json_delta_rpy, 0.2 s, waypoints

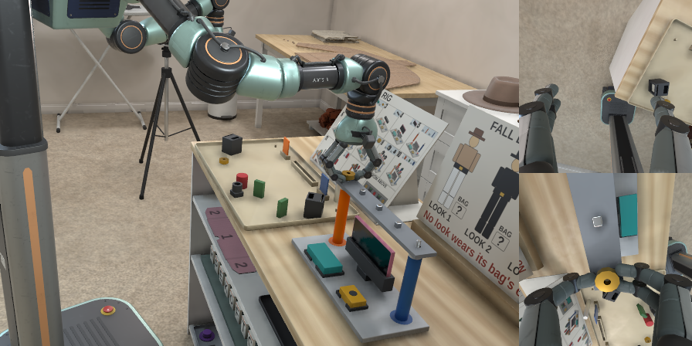R 427 -584 171, -1 0 -100, -91 42 1, 23, tips 0 -20 130, 12 20 131, -12 20 130. L 567 183 218, 0 0 -100, 0 -100 0, 126, tips 0 75 145, 12 -74 147, -12 -74 147. Base. Camera -391 -1278 643, 58 71 -41, 79 -60 8

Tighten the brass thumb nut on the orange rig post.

{"right": {"position": {"x": -0.8, "y": -0.5, "z": -0.9}, "rotation": {"roll": 0.0, "pitch": 0.0, "yaw": -0.2}, "grip": 0.05, "thumb": {"thumb_x": 0.0, "thumb_y": 5.8, "thumb_z": -4.1}, "index": {"index_x": 0.0, "index_y": -6.5, "index_z": -3.0}, "middle": {"middle_x": 0.0, "middle_y": -5.9, "middle_z": -3.0}}, "left": {"position": {"x": 0.1, "y": 0.8, "z": -0.1}, "rotation": {"roll": 0.1, "pitch": 0.4, "yaw": 0.0}}, "base": {"forward": 0.0, "left": -0.1, "turn_left": 0.0}}
